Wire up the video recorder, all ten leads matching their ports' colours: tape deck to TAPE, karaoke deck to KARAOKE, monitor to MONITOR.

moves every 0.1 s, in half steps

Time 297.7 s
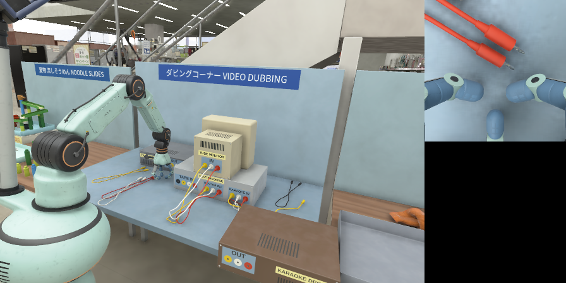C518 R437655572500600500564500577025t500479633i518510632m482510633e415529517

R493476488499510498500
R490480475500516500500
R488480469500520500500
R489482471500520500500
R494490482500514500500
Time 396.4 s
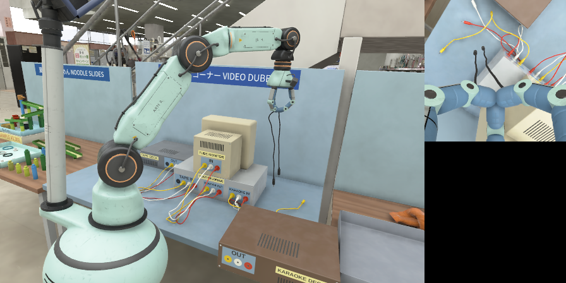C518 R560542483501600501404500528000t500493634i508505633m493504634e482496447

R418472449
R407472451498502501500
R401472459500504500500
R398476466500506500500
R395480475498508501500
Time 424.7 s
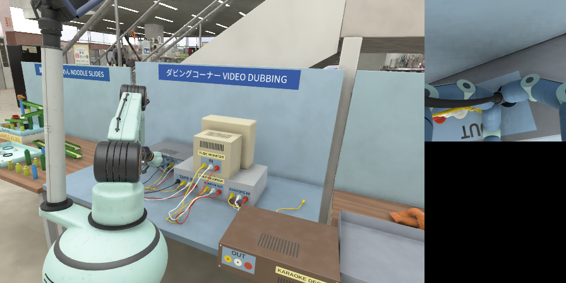C518 R437647595546559566472439574006t500490630i515507633m492500630e423539507

Rt500508496i483492488m510498493
R502498506t500510494i480491485m513497490
R504498512m514496490
R506498515t500510494i480490484
R509496516
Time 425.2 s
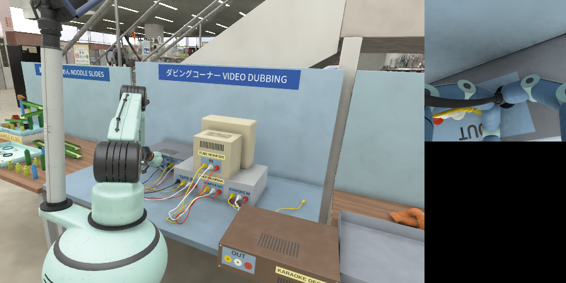C518 R437647596546559566472439574006t500491629i514507633m492499629e423539507

R510496517
R509498516
hold
hold
R510496517
R513496521
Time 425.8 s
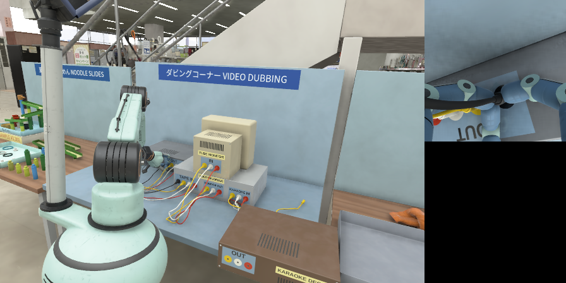C518 R438647597546559566471440574006t500490629i515506633m492499629e423540508

R512496516502502499500
R509496509i480491486m512496491
R506496505t500506497i485494490m507499494
R504496502t500497501i495500496m497505500
R502496499t500490503i502504500m489509503
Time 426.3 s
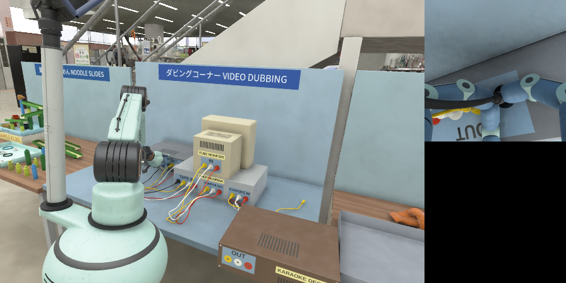C518 R438646597547559566471439574007t500489629i515506633m492500629e423540508

R502496496t500489504i503504500m489509504
R500492493t500490503i503505500m493508503
R501484492498502501500t500495501m495507503
R503476490494508505500t500499500i501501500m496506502
R505470489490516510500i500499500
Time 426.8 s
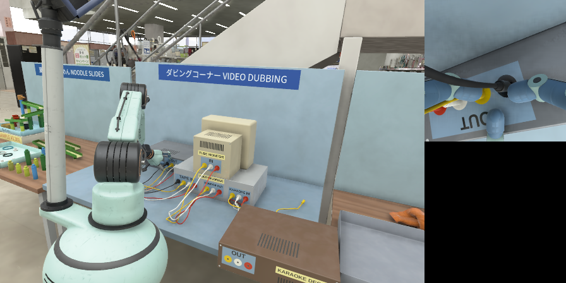C518 R439643595548560564474440576027t500477633i518511633m482511633e423536506

R502462489488524514500m499501500
R496460488487530519500t500501499m501499499
R492464489486530525500t500502499
R490468490486528532500
R494472492488526534500
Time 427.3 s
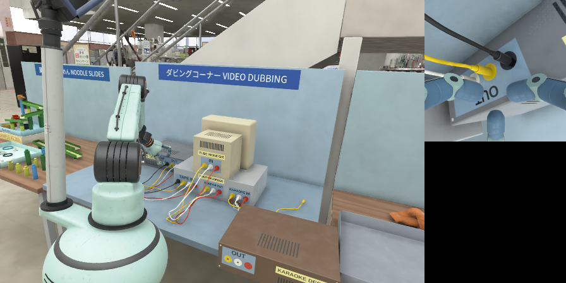C518 R437634592547577544506448585026t500479632i518510632m482511632e424528502

R495476494490522530500m500499500
R495488496493512520500
hold
hold
hold
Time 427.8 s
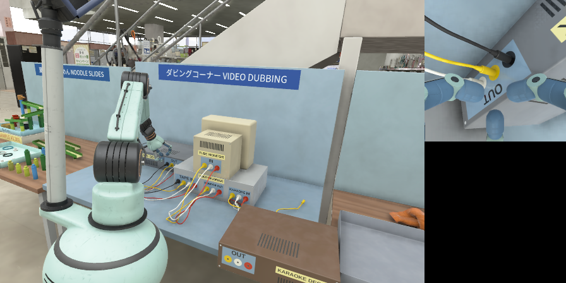C518 R436631591538585535522455586025t500480632i518510632m482510632e427526501

R488480487t500493500i505503500m495503500
R475460469t500487503i516509508m484509508
R466444440t500481511i522513513m478513513
R469438416t500466513i531518512m469518512
R486444399t500467509i524514506m476514506
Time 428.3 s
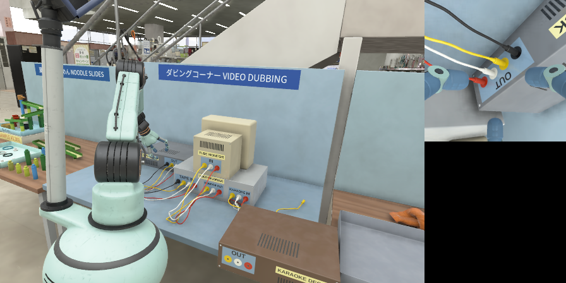C518 R430621579538585536522454586075t500457643i541523645m459523645e425513492

R505458388i518510502m482510502
R518468383
R521474380498502501500t500496500
R524476381498510504500m499501500
R525474382499518508500
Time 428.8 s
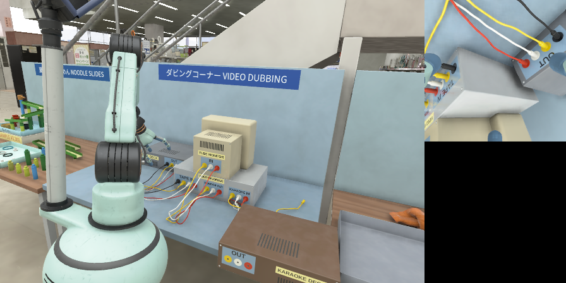C518 R433612550538585536523454586117t500433646i558533647m442533647e429494471

R529476384498528514500
R534478384497536520500
R543482389495540524500
R555486395496544525500
R569494408496546525500
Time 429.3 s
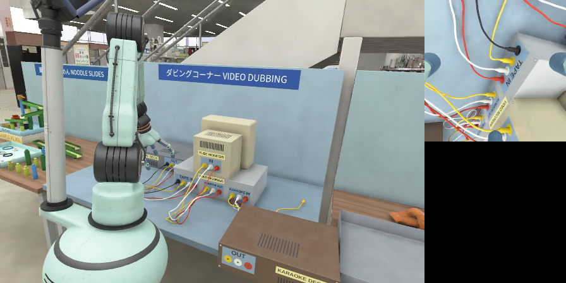C518 R445606517531592523558463573118t500433647i558533647m442533647e438483447

R579500418496548525500
R584506429496548528500
R589508435497548527500
R591508441496548525500
R591510441496546525500
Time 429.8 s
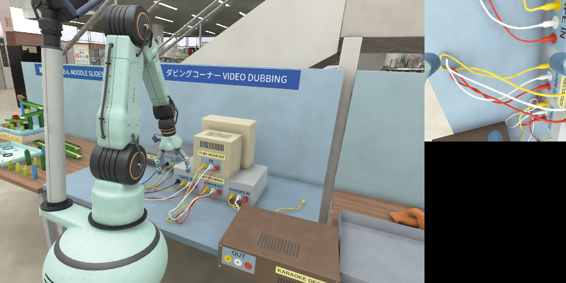C518 R467608497513599510590484540118t500433647i558533647m442533647e443481437

R591512441498546524500
R594512439496548525500
R594512439496548525500
R597512436496546525500
R600514434498544524500
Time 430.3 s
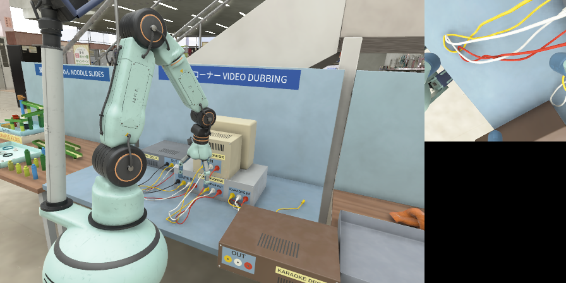C518 R492611481491599507600509498118t500433647i558533647m442533647e453483441

R598514434498542524500
R601514431497540522500
R598514434497536520500
R581512445496528515500
R558510460497518510500
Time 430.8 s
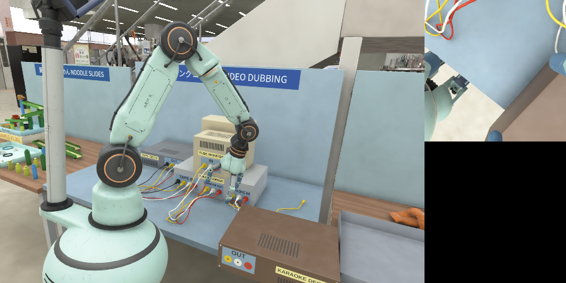C518 R517614464475596512589528465118t500433647i558533647m442533647e476491441

R529506479498508504500
R508502494
hold
R500500500499500498500
R500500500
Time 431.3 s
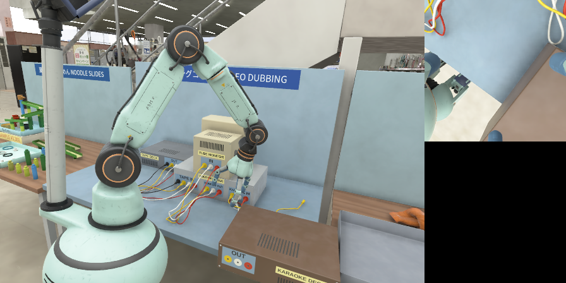C518 R521615462473596513587529461118t500433647i558533647m442533647e479493441

B498497500
B495491500
B492485500
B490479500
B487473500
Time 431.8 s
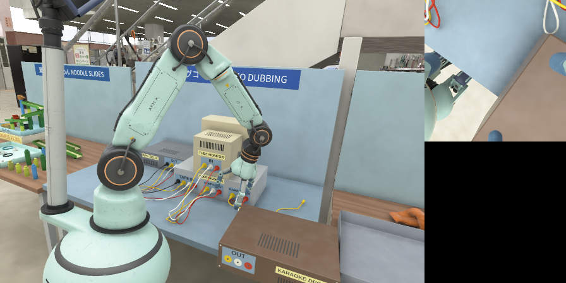C518 R524615456474596512587529461118t500433647i558533647m442533647e483493436

B485469500
B483467500
B483466500
B483466500
B483466500
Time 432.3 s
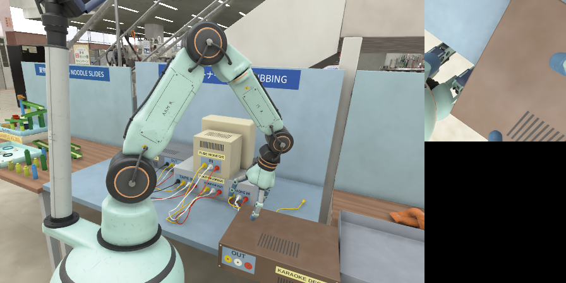C518 R537615440474596512587529461118t500433647i558533647m442533647e495493420

B484468501
B485471501
B487476500
B490481500
B494487500
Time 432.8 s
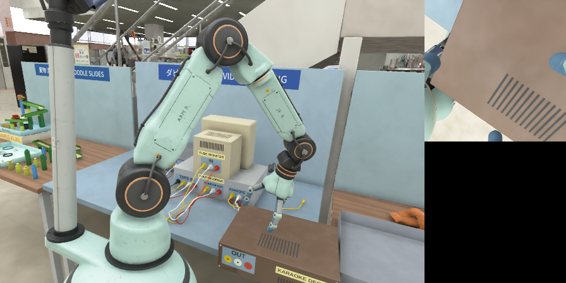C518 R547615427474596512587529461118t500433647i558533647m442533647e505493407

B497494500
B499497500
B500495500
B501489500
B500483500
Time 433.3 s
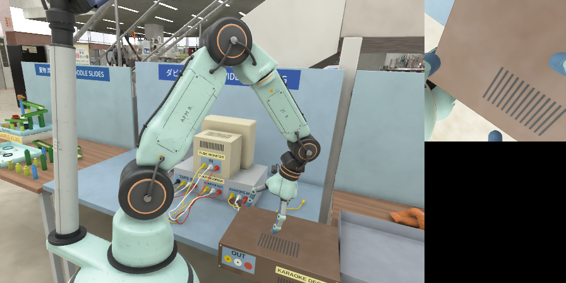C518 R549615425474596512588529461118t500433647i558533647m442533647e508492404

B500478500
B500474500
B500470500
B500467500
B500465500
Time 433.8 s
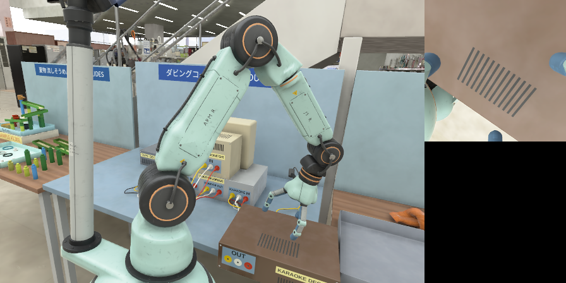C518 R562615419474596512587529461118t500433647i558533647m442533647e521492398

B500464500
B500464500
B500464501
B500466501
B500469500
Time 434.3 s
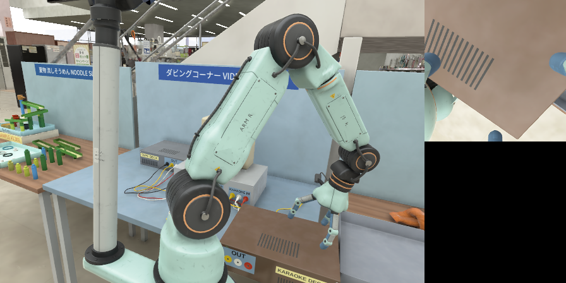C518 R580615410474596512588529461118t500433647i558533647m442533647e539493389

B500472500
B500475500
B500479500
B500484500
B500490500
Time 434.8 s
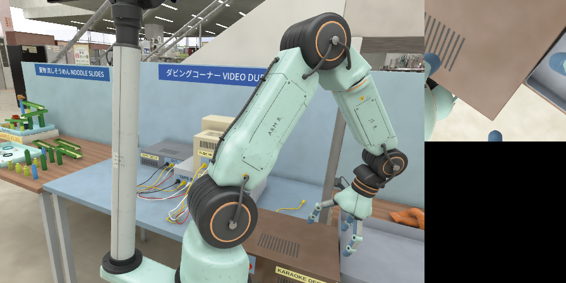C518 R591615405474596512587529461118t500433647i558533647m442533647e550493384

hold
hold
hold
hold
hold
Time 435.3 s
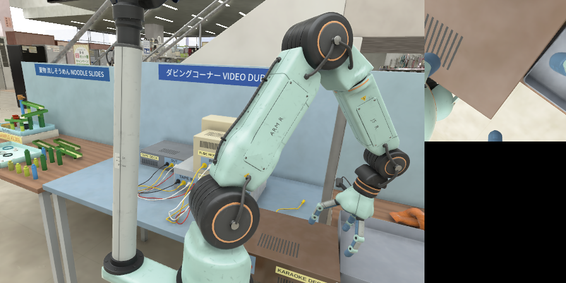C518 R592615404474596512588529461118t500433647i558533647m442533647e551493383

hold
hold
R506522498
R512544496500500503500
R515552494
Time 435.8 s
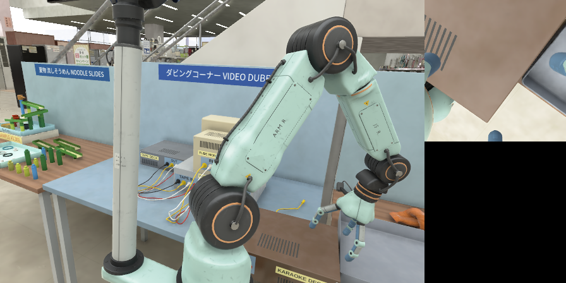C518 R593619404473595512587530461118t500433647i558533647m442533647e555495384

R514550495501500502500
R505544496
R500538500
R496536501
R496532501
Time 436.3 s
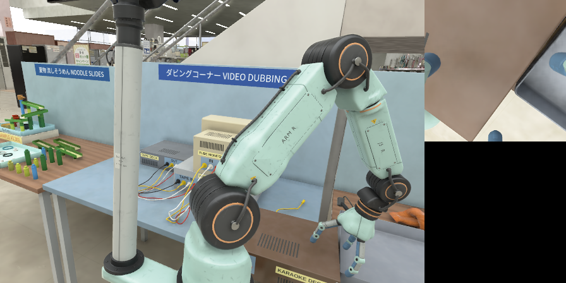C518 R595631403472595513587531461118t500433647i558533647m442533647e563501386

R498520501
hold
R500500500
hold
R498500501
R491500504
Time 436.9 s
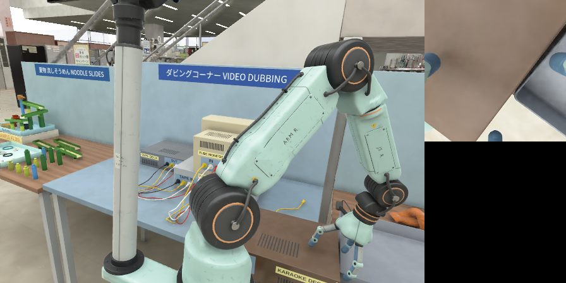C518 R595634404472595513587531461118t500433647i558533647m442533647e565503387

R483500507
R480500510
R475500510
R463500514
R451500521500502503500
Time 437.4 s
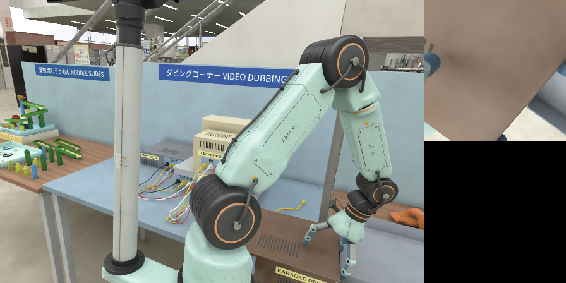C518 R590634405473595513587530461123t500433647i559539646m442540646e561501388

R439502525i499491501m501490501
R433504527501502504500i499484502m502483503
R430502529501502504500i499479503m503478504
R432502530i499477503m504477504
R435502530i499476503m505477503
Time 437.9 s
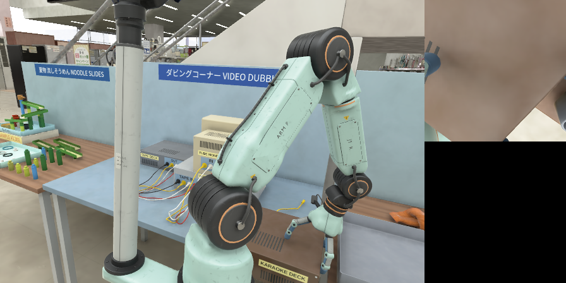C518 R578633411474596513587529459129t500433647i557547644m440545644e554497391

R437502529501500504500i499476503m506478503
R437502529i499476502m507481502
R437500529501500504500i499476502m507480502
R438500530501500504500i498475502m507480501
R439500532i498476502m506481501
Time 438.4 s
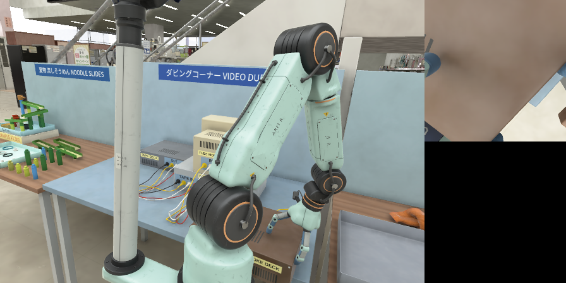C518 R565634417474596513586529458121t500433647i558540646m441535646e548495395

R442500532i497477501
R446498535i498478501
R446498537501498504500i498478501
R447498539m506489500
R448498541i497479500
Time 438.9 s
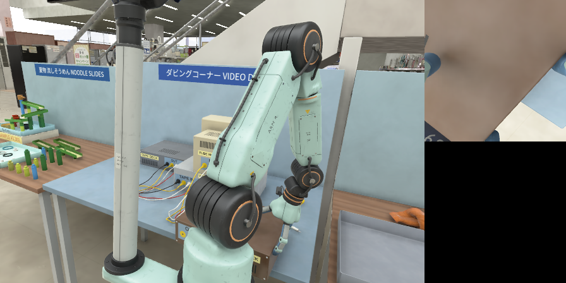C518 R552634426474595514585530457117t500433647i558534647m442529647e542494399

R449498542500498503500m506490500
R452498543m505491501
R451498541m505492501
R451498541m506492501
R452498543m506492501
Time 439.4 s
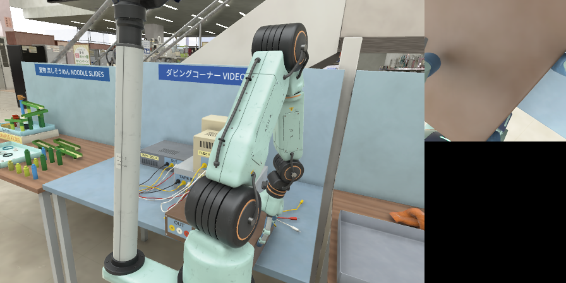C518 R541634435474595514585530456118t500433647i558533647m441531647e537494403

R458500538i498480500
R467500529i498480500m506492501
R477498519
hold
hold
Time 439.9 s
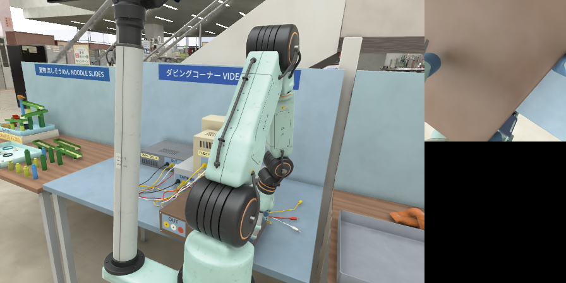C518 R536634440473595514585530456118t500433647i558534647m442533647e534494405

hold
Rm506492500
hold
Rm505495500
Ri498483499
